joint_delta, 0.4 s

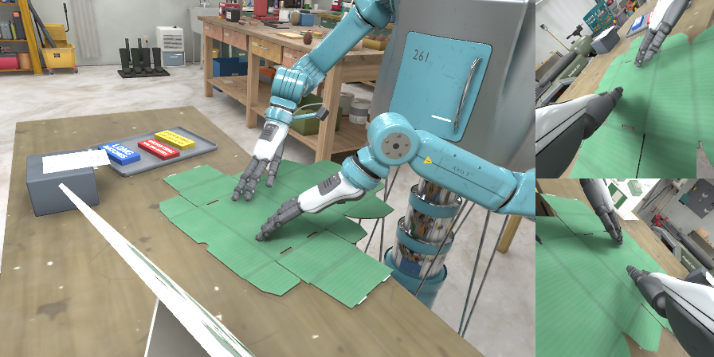R joints 29 33 -47 110 29 -74 30, 425 -123 2, -14 0 -99, 91 40 -13, 31, tips 55 104 75, 27 144 96, 4 156 98. L joints 23 15 -32 104 20 -81 12, 446 88 3, -14 -1 -99, -89 43 12, 30, tips 56 -104 74, 27 -143 97, 6 -154 101. Torso joints 369. Base. Camera 816 515 404, -45 -76 -46, -87 48 6

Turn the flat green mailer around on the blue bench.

R513512510539532443509492i500501499m502483517 L518505510524521434509493t500500500i500501500m498515515 B500500500
